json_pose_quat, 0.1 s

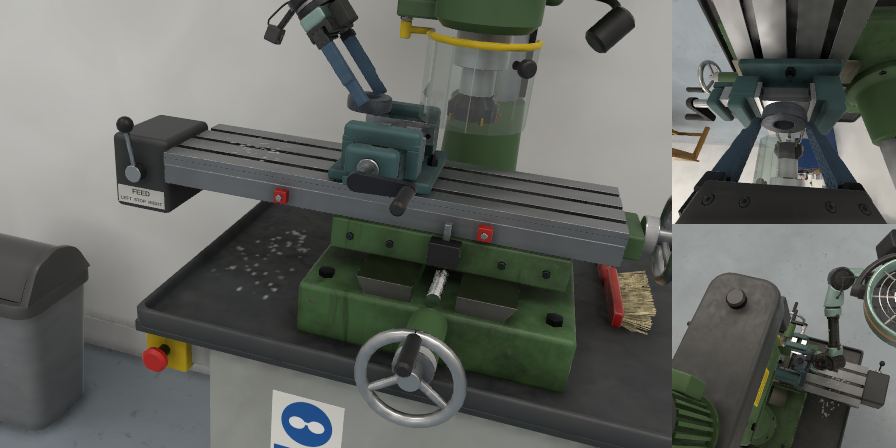R 446 322 327, 64 -7 -77, 11 99 0, 66. Camera 676 -627 539, -25 88 -40, 95 30 7
{"arm": {"position": [0.446, 0.322, 0.327], "rotation": [0.340, 0.049, 0.939, -0.020], "gripper": 0.066}}

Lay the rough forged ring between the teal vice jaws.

{"arm": {"position": [0.471, 0.322, 0.316], "rotation": [0.341, 0.049, 0.938, -0.018], "gripper": 0.053}}
